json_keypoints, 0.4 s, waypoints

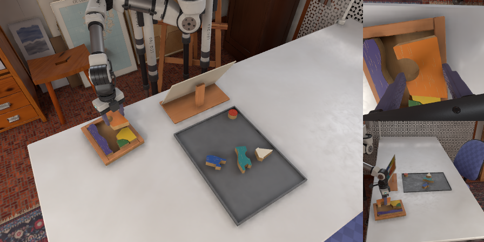R 460 -423 72, 0 1 -100, -38 92 1, 62. Base. Camera 1191 -417 852, -60 24 -77, 38 93 -1
{"arm": {"points": [459.6, -424.2, 192.5, 475.4, -461.3, 72.2, 444.2, -385.4, 72.7]}, "base": [0.0, 0.0, 0.000]}

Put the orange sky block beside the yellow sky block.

{"arm": {"points": [453.6, -429.1, 188.5, 463.2, -463.8, 68.4, 442.9, -394.7, 68.5]}, "base": [0.4, 0.4, 0.000]}
